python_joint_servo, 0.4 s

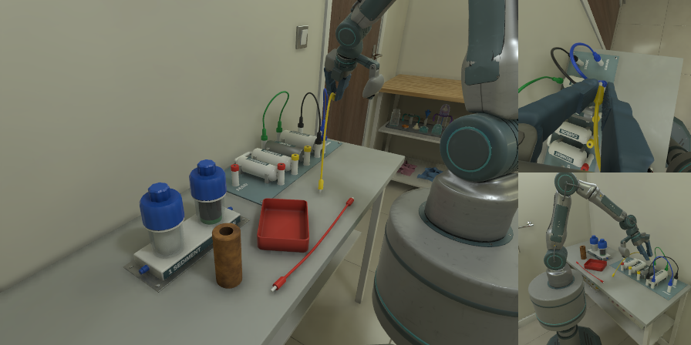R joints 9 12 119 -35 24 -84, 564 -140 239, 43 -30 -85, -89 -30 -34, 12. Torso joints 149. Base. Camera -206 664 508, 75 -48 -46, -54 -84 0
arm.servo_j([0.149, 0.201, 2.079, -0.611, 0.427, -1.465])
arm.gripper.move(0.012)
torso.move(0.149)
base.move(0.000, 0.000, 0.000)

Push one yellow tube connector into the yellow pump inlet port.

arm.servo_j([0.116, 0.177, 2.020, -0.194, 0.528, -1.545])
arm.gripper.move(0.000)
